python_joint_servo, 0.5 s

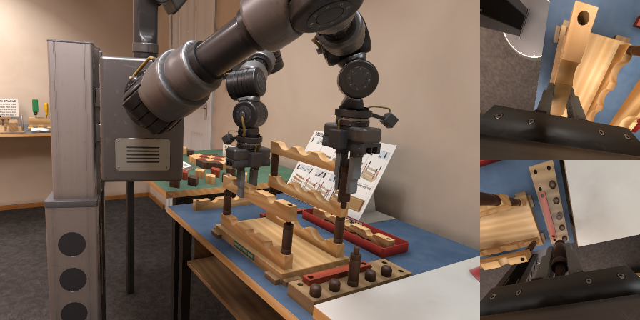R joints 136 49 -128 121 -74 24 -40, 440 -360 252, 0 0 -100, 27 -96 0, 22. L joints 112 -15 -101 116 -66 12 147, 314 -69 158, 0 0 -100, 96 28 0, 24. Torso joints 664. Base. Camera 44 -1050 439, 24 95 -19, 97 -24 5
right.servo_j([2.369, 0.851, -2.236, 2.114, -1.294, 0.412, -0.701])
right.gripper.move(0.022)
left.servo_j([1.954, -0.257, -1.755, 2.027, -1.154, 0.206, 2.573])
left.gripper.move(0.024)
torso.move(0.664)
base.move(0.000, 0.000, 0.000)

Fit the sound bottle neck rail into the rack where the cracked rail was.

right.gripper.move(0.000)
left.servo_j([1.938, -0.261, -1.768, 2.025, -1.152, 0.186, 2.571])
left.gripper.move(0.000)
